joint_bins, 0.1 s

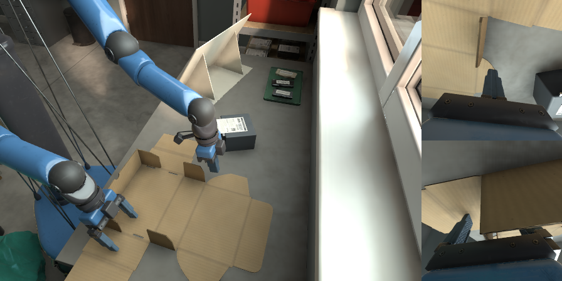R joints -2 4 90 4 -68 -8, 552 -183 20, 43 8 -90, -17 98 0, 92. L joints -11 41 41 -4 -73 23, 682 112 50, 17 3 -98, -18 98 0, 0. Torso joints 694. Base. Camera 939 -391 738, -34 62 -71, 88 48 0

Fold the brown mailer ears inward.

128 128 128 128 128 128 249 125 126 130 127 132 129 0 128 128 128 128
